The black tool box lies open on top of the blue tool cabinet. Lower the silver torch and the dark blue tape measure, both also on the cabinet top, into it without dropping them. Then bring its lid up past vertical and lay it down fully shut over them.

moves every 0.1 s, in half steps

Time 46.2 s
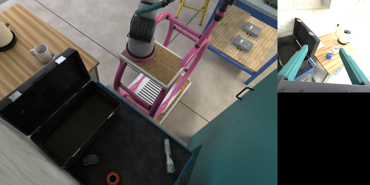C563 R504633410409539486480489597080e544620513

R502498500500500500478
R508496483498496501500
R521494456495492503500
R532496425491486504500
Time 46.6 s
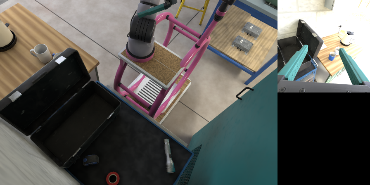C563 R507632404409537482477491597079e543618511

R539500405487482503500
R544508393486476505500
R547520390486472507500e469458433
R549532392486470509500e469460433
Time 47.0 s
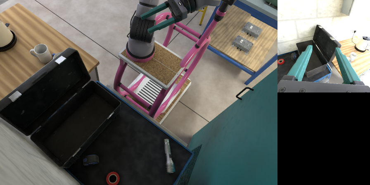C563 R515635383412531464462499592058e539610499

R546542394487470511500e474464430
R545550400489468510500
R544558404491468510500
R543562407495468511500
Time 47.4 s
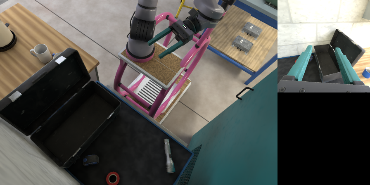C563 R524646362420521444443502582058e535603483

R542568409500466510500
R541574413504466507500
R541580417509466506500
R540584421515466506500
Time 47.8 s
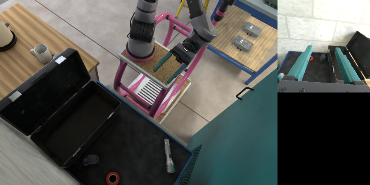C563 R532662344434520428426495567058e532598464

R539588425519466505500
R537588431522466501500
R534590436525468498500
R532586442526470496500
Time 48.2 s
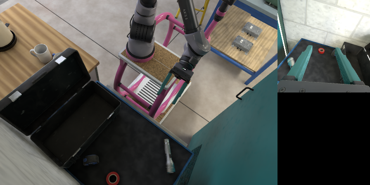C563 R540680330451532419413485546058e527597445

R532586444528472494500
R531584450529472492500
R528584453529474491500
R527584457529474489500
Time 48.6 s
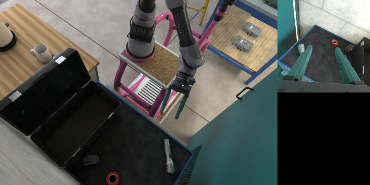C563 R546698320469551420405483526058e523599429

R527584457530474487500
R526584459530476487500
R526586459530476487500
R528590461530476485500
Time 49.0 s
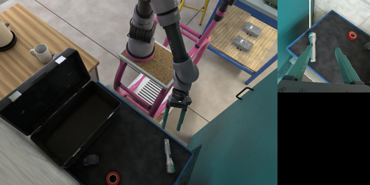C563 R551716311487569429401488506058e517603413

R525592463529478482500
R525588465527480484500
R520580470522482487500
R513556480514488491500
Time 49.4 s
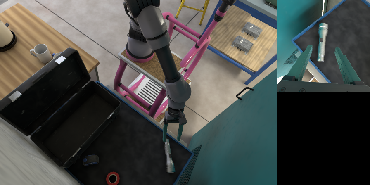C563 R555734304504581442400499492058e509612395

R506526493
R504502501500498498500
hold
hold
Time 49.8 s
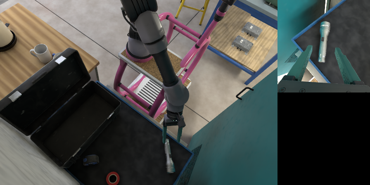C563 R556735303506582443400500490058e507615392

R503520495
R505552487
R507578479e489556427
R506582477500502500500e487562425
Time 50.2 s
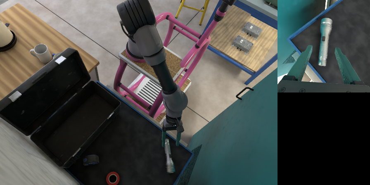C563 R556747300506582443400500490058e506621383

R505574479e492560432
R504562483500502500500e495552445
R501548488
R500536490
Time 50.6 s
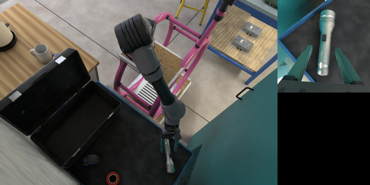C563 R557759296505582443400500492058e505632372

R501522494
hold
hold
R501496502500500500460
R501498502500500500460
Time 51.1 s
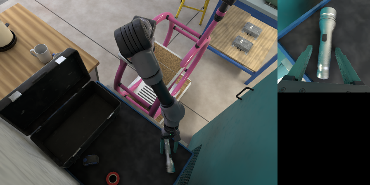C563 R557762296505582443400500492058e505634369

R501498502500500500460
hold
R500496502500500500460
R500496500500500502490
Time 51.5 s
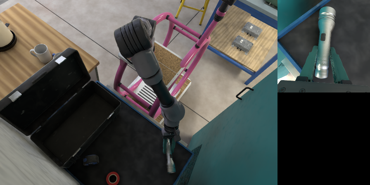C563 R557762296505582443400500492029e505634369

R500496500500500502490
R501496502498500500490
hold
R501498502
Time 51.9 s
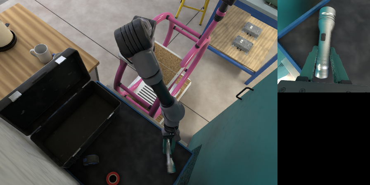C563 R557762296505582443400500492029e505634369

hold
hold
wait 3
R501494502
hold
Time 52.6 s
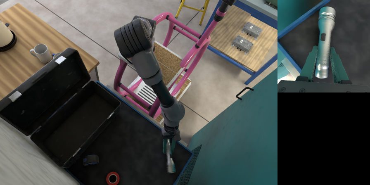C563 R557762296505582443400500492029e505634369

R501494502
hold
hold
R498466501499502504500
R493436502496504507500
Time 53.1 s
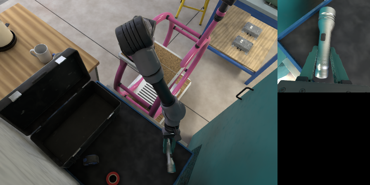C563 R557758296503582443400499492029e506633371

R476410505493506511500
R451406507493508513500e508436570
R424410508490510514500
R405426510490512516500
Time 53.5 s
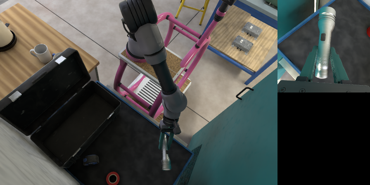C563 R545740297493578438401490499029e508620384

R392442513490512516500
R386450512490512516500
R384456513488512514500
R385460516488512514500
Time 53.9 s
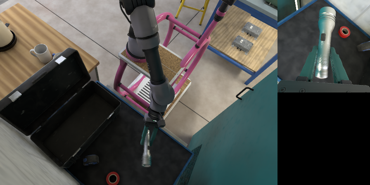C563 R522731299479572434402480508029e506612397

R385464516491512510500
R383466515492512508500
R381470515492514506500
R383474517493514504500e469490534
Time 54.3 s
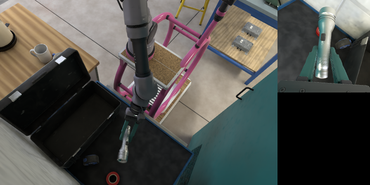C563 R498725302470568433405475518029e502608405

R385476516496512499500
R383480515497512497500
R383484517498514493500
R385490517498514491500
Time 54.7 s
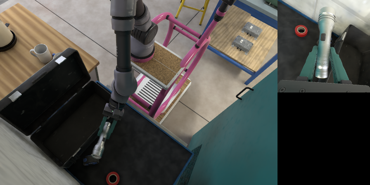C563 R473722305466568435406479527029e496607412

R387498518500514490500
R391508517503512488500
R402518515503510488500
R421524512503508488500
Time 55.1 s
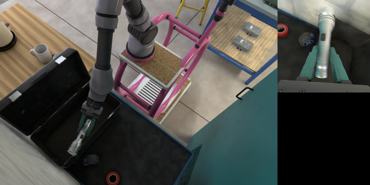C563 R452725308467572439407486534029e488608414

R453516507
R487504503500502498500
hold
R504496501
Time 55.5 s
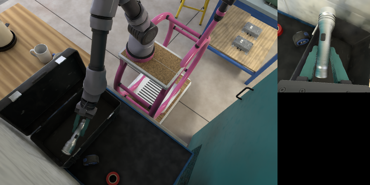C563 R448727309468573440407488535029e484610413

R498500501
R481524504501504496500
R466554504502506490500
R464580506505508487500
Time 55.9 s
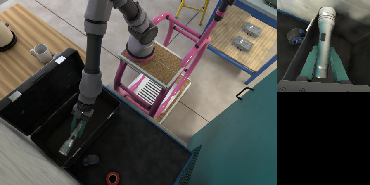C563 R443734309469576442408492538029e479613411

R476590505505508487500
R489586503505508487500
R497578503505506489500
R501562502504504493500
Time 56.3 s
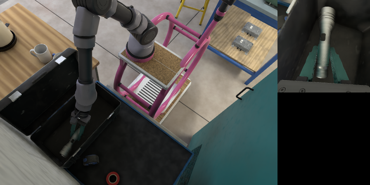C563 R440752310474581447409498542029e467623404

R504552501501504494500
R503538503501504496500
R503528503501502496517
R504512501
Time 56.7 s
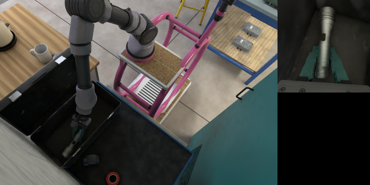C563 R440760310475582448410500544029e461629401

R502502500500500500500
hold
hold
hold
hold
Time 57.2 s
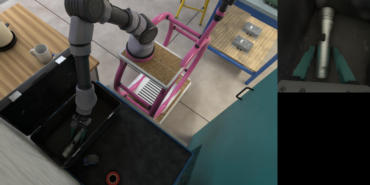C563 R440760310475582448410500544046e460630400

hold
hold
hold
R504498501
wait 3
R500468498491506504500
R501438496482514508500
R499418496475520510500
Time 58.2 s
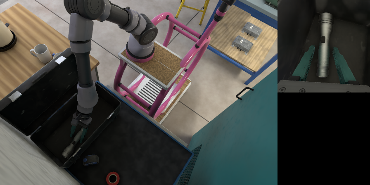C563 R440755310470578445412501548046e459628404

R502416492472522512504
R504414491471522511500
R509414490469524509500
R511414488470526507500
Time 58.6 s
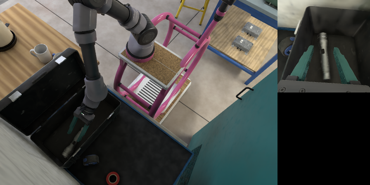C563 R441738308456563436421506561050e462623410

R516414485472528506500
R524414477475530500500e542474496
R534416471481532495500e548476489
R546430462488534491500
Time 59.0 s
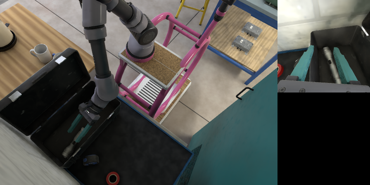C563 R445721303442552437435518574050e470618410

R560448455497534487500
R566478450507532481500
R565504452515530479500e521528431
R558528456521528480500e509544420
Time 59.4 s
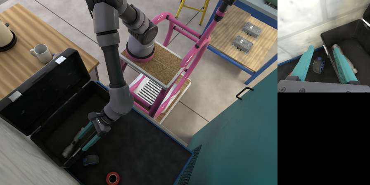C563 R457715294436561453456521587050e478619400

R551542461523526481500e506552417
R541556467525524481500e506560415
R531566475527524484500e504566417
R519572482526522486500e502568424
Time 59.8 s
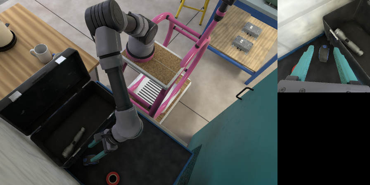C563 R465727286439575477475509596050e480631382

R507570489524518487500e499564436
R501544496514512493500e497542462
R500514500505504497500e497516487
hold
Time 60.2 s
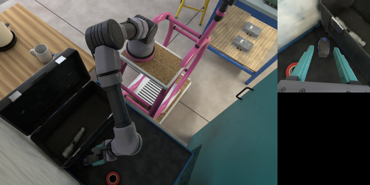C563 R466737285442581491484500599050e479640373

hold
R501498502
hold
R496508501
R487528501
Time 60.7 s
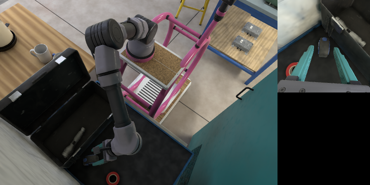C563 R466737285442581490484500599050e479640373

R480552499
R478564499500502500500
R478564499
R482558500e481538483
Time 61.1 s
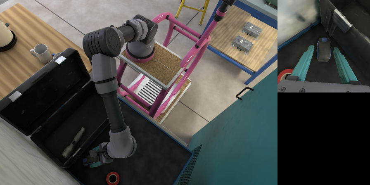C563 R461749284442581491485499599050e476647370

R485546501e483532486
R490534500500502500500e488526489
R494520501
hold
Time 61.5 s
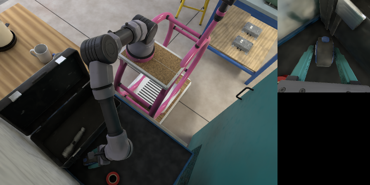C563 R459758284442581492485499599050e474652367

hold
hold
R501498502498500500460
R501498502498500500460
R501498502500500502460
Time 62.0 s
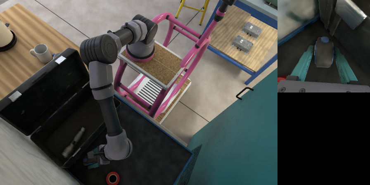C563 R458758284442581491486500599050e474652368

R502496500
R502496500500500500468
hold
hold
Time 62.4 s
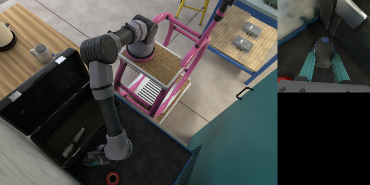C563 R458758284442581491486500599032e474652367

hold
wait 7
R501466502500498500500
R501436502500496500500
R501406502500496500500
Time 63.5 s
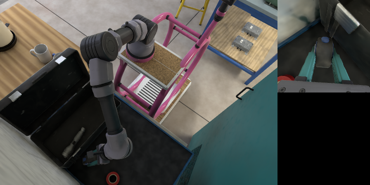C563 R458752284442581491484500599032e474648370

R501394504500496500500e507446539
R502384511500494500500e507440547
R496384524500494502500e507436555
R493400548500492502500
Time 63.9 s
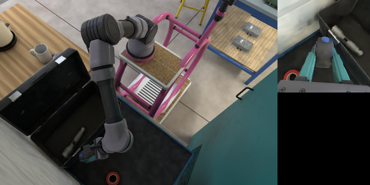C563 R458730286442581488480500598032e476636379

R487422573500492500500
R480462592500492500500
R478494600500492500500
R479516596502494500500e485464570
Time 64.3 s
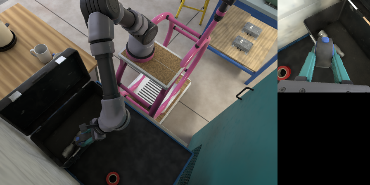C563 R454722303443581485474500597032e475623396

R485520581502494500500
R492516550
hold
hold
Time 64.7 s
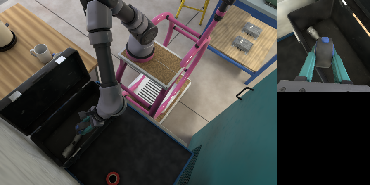C563 R452725314443581484472500596032e473619403

hold
hold
R494510532498498500500
R487528563498496500500
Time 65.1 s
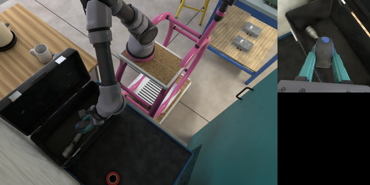C563 R451727317444581483471500596032e473619405

R481542586500494500500
R483550588502494500500
R484558585500494500500e478498530
R487564573500494500500
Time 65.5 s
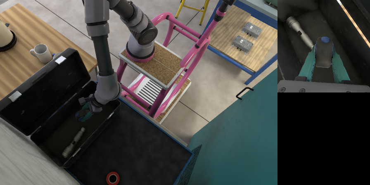C563 R447738334444581480467500594032e471616412

R491568553500494500500
R496564534
R500558518500496500500
R502548509
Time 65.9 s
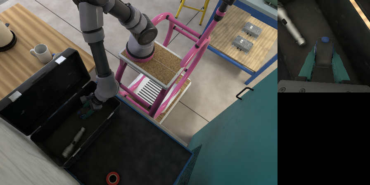C563 R445752341445581478464500593032e464621410

R501536502e474528481
R502524500500500500516
R501512502
hold
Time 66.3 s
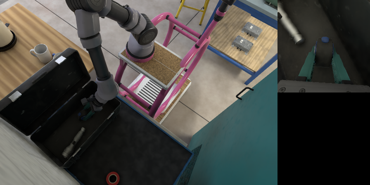C563 R445757341445581478463500593032e460626407

hold
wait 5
R502498500
R502500500
hold
